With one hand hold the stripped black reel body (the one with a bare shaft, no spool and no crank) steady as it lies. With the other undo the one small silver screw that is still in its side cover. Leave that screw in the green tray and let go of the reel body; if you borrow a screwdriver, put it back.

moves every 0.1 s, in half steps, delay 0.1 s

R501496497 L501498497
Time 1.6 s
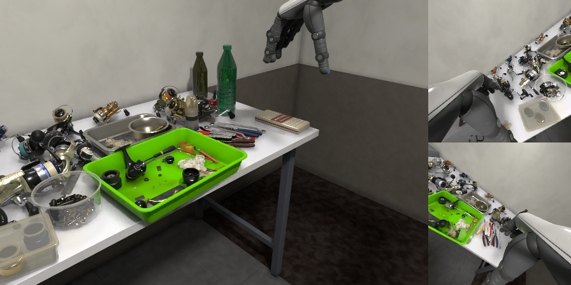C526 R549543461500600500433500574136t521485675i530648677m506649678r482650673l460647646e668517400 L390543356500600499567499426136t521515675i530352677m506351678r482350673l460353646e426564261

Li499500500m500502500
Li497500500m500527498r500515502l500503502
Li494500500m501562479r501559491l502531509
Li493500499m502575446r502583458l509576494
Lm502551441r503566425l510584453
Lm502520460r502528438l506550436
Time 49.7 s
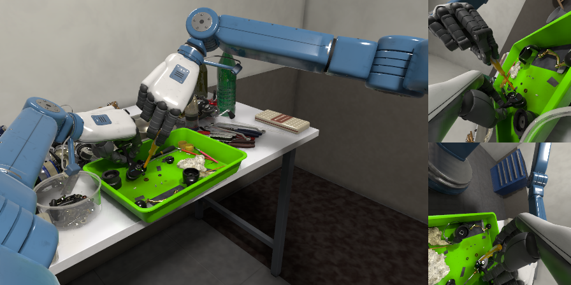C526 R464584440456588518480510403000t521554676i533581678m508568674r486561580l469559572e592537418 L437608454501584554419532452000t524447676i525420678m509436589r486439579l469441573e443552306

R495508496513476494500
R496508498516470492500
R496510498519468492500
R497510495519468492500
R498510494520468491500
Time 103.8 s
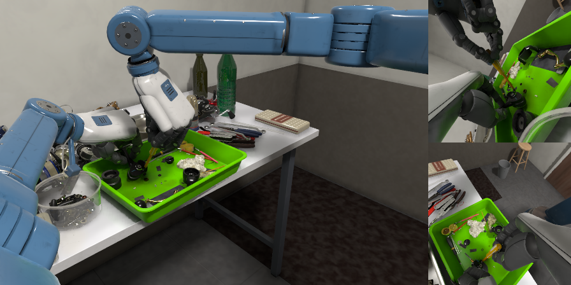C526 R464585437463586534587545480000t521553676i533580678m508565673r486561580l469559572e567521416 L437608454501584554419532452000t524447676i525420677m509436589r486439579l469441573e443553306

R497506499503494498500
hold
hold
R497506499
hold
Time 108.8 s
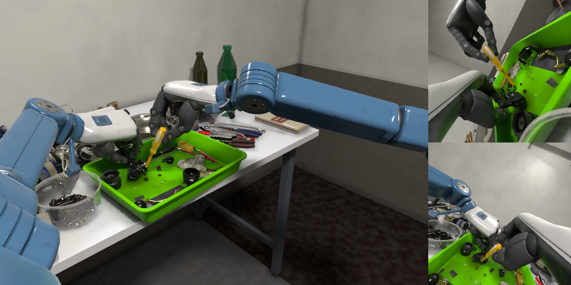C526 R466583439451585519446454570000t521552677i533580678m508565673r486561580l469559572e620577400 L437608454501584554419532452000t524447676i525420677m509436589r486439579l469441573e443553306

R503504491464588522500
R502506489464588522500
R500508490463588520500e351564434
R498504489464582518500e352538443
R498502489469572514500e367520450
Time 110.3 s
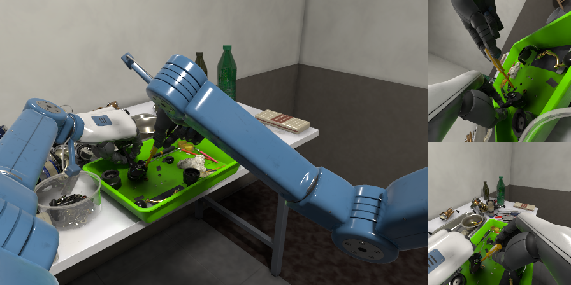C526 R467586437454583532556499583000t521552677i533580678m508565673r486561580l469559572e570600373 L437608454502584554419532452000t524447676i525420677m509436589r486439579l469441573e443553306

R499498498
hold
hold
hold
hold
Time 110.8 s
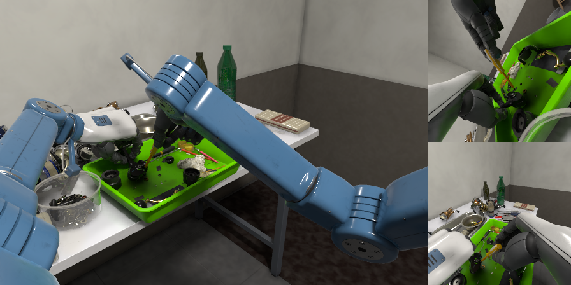C526 R467586437454583532556499583000t521552677i533580678m508565673r486561580l469559572e570600373 L437608454501584554419532452000t524447676i525420677m509436589r486439579l469441573e443553306

hold
R500496500
R499496503
hold
hold
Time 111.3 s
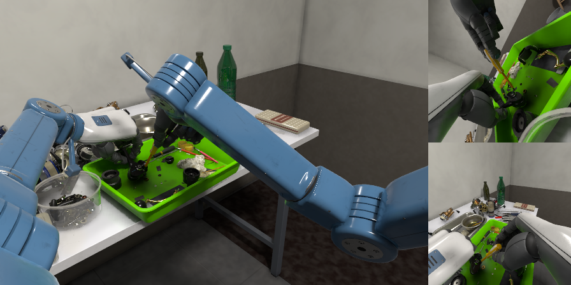C526 R467585437454583532556499583000t521552677i533580678m508565673r486561580l469559572e570599373 L437608454501584554419532452000t524447676i525420677m509436589r486439579l469441573e443553306

hold
hold
R500500500
R498506501
R497508502
R494510502
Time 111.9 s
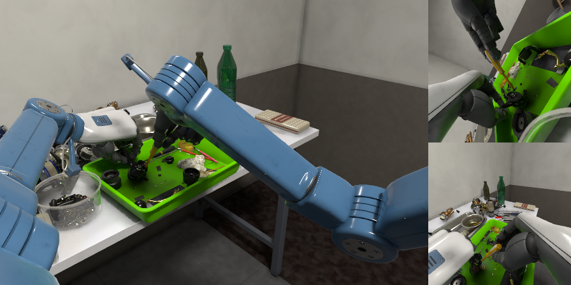C526 R466586438454583532556499583000t521552677i533580678m508565673r486561580l469559572e570600373 L437608454501584554419532452000t524447676i525420677m509436589r486439579l469441573e443553306

R493512500
R496512501498500501500 Lt505476491
hold
R497510499
hold
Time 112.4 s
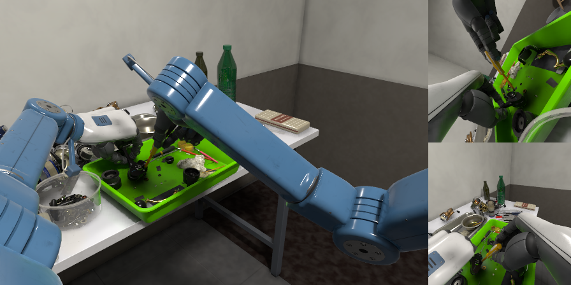C526 R466586438453582532556500583000t521553676i533580678m508565673r486561580l469559572e570600373 L437608454501584554419532452000t524447676i525420677m509436589r486439579l469441573e444553307

hold
hold
R496508501502496496500
R497508499507488496500
R497508499510480493500
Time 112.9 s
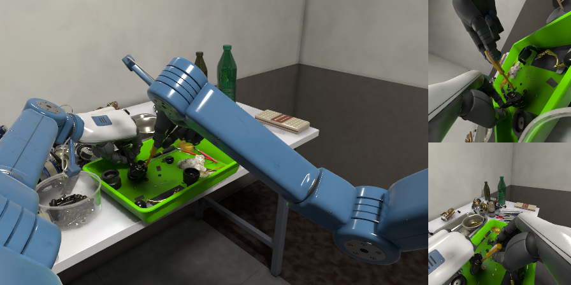C526 R466586438453582532553497585000t521553676i533580678m508565673r486561580l469559572e572600373 L437608454501584554419532452000t524447676i525420677m509436589r486439579l469441573e443553306

R500510500514472493500
R498508501516468492500
R498508504515466490500
R496506505515466490500
R498508501516466492500
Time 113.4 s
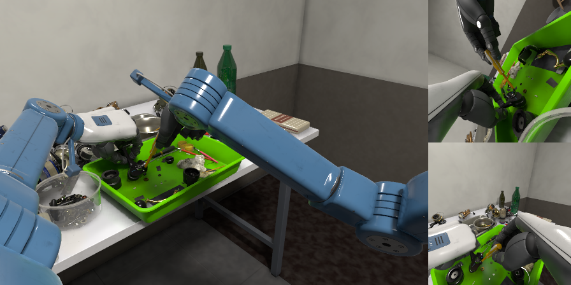C526 R466586439452582530526481595000t521553676i533580678m508565673r486561580l469559572e585600379 L437608454501584554419532452000t524447676i525420677m509436589r486439579l469441573e443553306

R497508499516466492500
R497506502515466490500
R495506503515464490500
R495506503515464490500
R497508502515466490500
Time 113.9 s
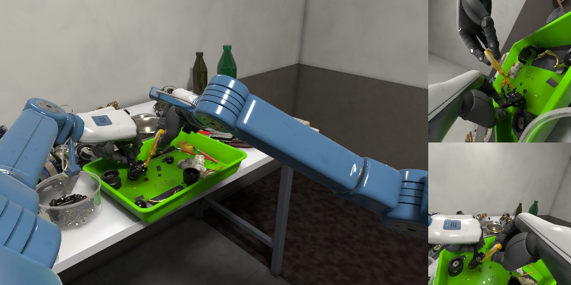C526 R466586439451583527493466594000t521553676i533580678m508565673r486561580l469559572e600595386 L437608454501584554419532452000t524447676i525420677m509436589r486439579l469441573e443553306

R495506503513466491500
R495506503513464491500
R496506505513464491500
R497508502513466491500
R498508501514466493500
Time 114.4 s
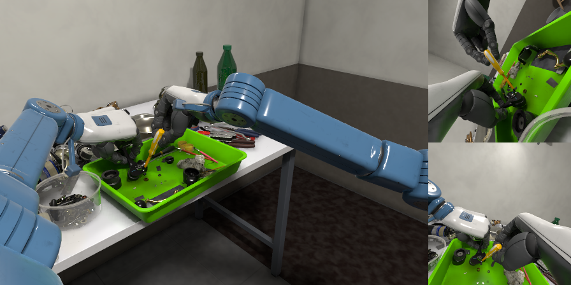C526 R465585440451584523462456581000t521553676i533580678m508565673r486561580l469559572e613587393 L437608454501584554419532452000t524447676i525420677m509436589r486439579l469441573e443553306

R499508503514464493500
R495506503513464491500
R494506502513466491500
R497508499514466493500
R498508501514464493500
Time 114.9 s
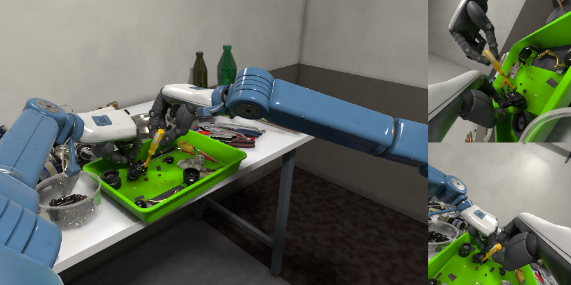C526 R465585440452585519435450558000t521553676i533580678m508565673r486561580l469559572e622575401 L437608454501584554419532452000t524447676i525420677m509436589r486439579l469441573e443553306

R499506503514464493500
R497508502514466493500
R498508501513468494500
R497506502512468492500
R497506502512470492500
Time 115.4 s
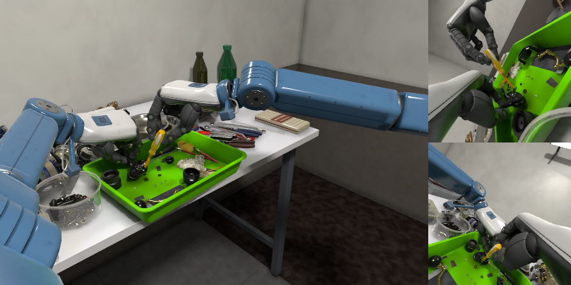C526 R465585441452586517419450531000t521553676i533580678m508565673r486561580l469559572e627563407 L437608454501584554419532452000t524447676i525420677m509436589r486439579l469441573e443553306

R497506502510472493500
R497508499510474493500
R497508502510476493500
R496508501508478494500
R497508499508478494500
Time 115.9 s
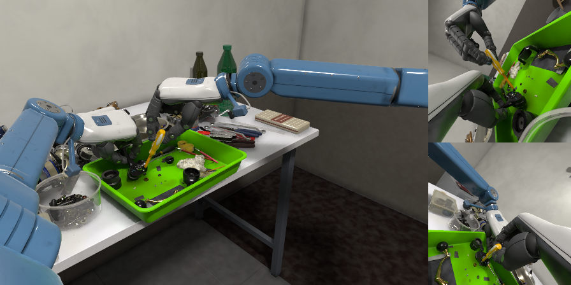C526 R464585441454588515412453505000t521553676i533580678m508565673r486561580l469559572e627549413 L437608454501584554419532452000t524447676i525420677m509436589r486439579l469441573e443553306

R498506501508478494500
R498506501508478494500 L504510495
R496508501508478494500
R495508496510478493500
R496508498510478493500
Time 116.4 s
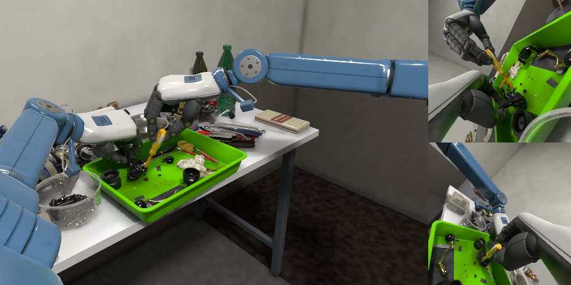C526 R464584441455589513411458481000t521553676i533580678m508565673r486561580l469559572e623545415 L437608454501584554419532452000t524447676i525420677m509436589r486439579l469441573e443553306

R496508498510478493500 L503508493
R496508501508478494500
R496506501508478494500
R496508498510478493500
R496508498510478493500
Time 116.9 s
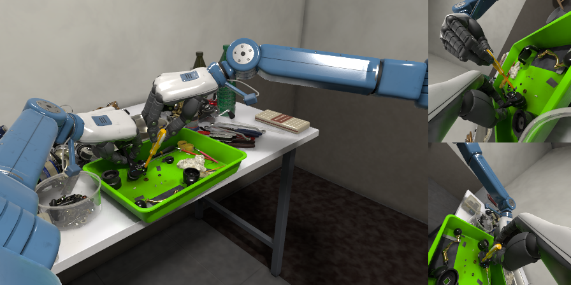C526 R464584441457589512416465460000t521553676i533580678m508565673r486561580l469559572e618546415 L437608454501584554419532452000t524447676i525420677m509436589r486439579l469441573e443553306

R496506498510478493500
R496506498510478493500
R496506498512476492500
R495508496512474492500
R494508499512474492500
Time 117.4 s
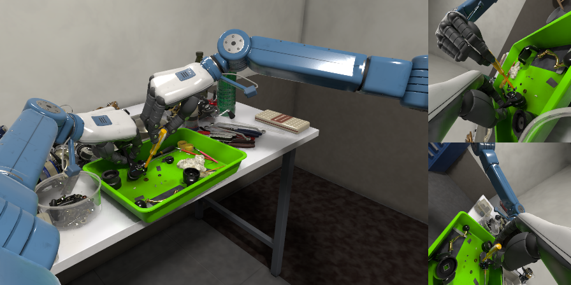C526 R464584441459590512425474439000t521553676i533580678m508565673r486561580l469559572e610546416 L437608454501584554419532452000t524447676i525420677m509436589r486439579l469441573e443553306

R495508496513472491500
R497508495516470492500
R497508495516470492500
R498508497516468492500
R498508497516466492500
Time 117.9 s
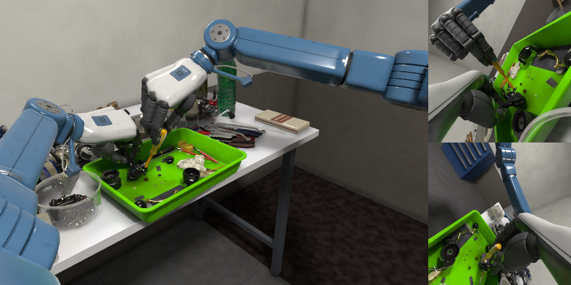C526 R463584441461591513441486420000t521553676i533580678m508565673r486561580l469559572e602544417 L437608454501584554419532452000t524447676i525420677m509436589r486439579l469441573e443553306

R497508495518466490500
R497510495518468490500
R497508495516470492500
R498508497512478492500
hold
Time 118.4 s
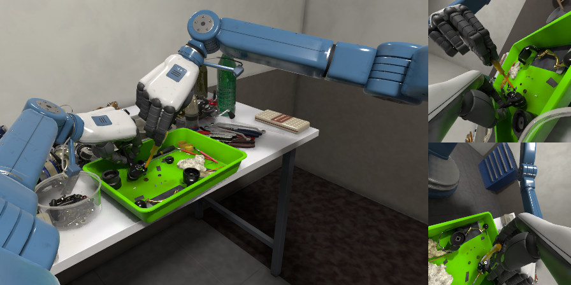C526 R463584440462591516468503405000t521553676i533580678m508565673r486561580l469559572e591540417 L437608454501584554419532452000t524447676i525420677m509436589r486439579l469441573e443553306

hold
hold
hold
R497508499502496499500
R496508498507488496500
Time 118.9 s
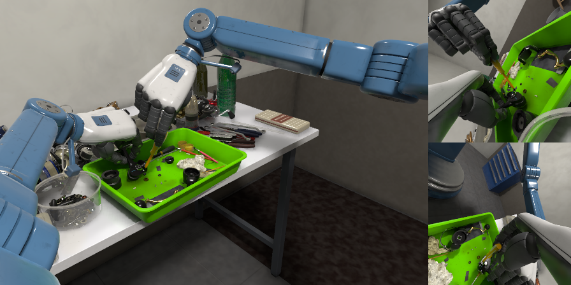C526 R463584440463591516470504405000t521553676i533580678m508565673r486561580l469559572e590539418 L437608454501584554419532452000t524447676i525420677m509436589r486439579l469441573e443553306

R495506496512480492500
R494506495515472490500
R494508495518468490500
R496508493519468489500
R496508493519468489500
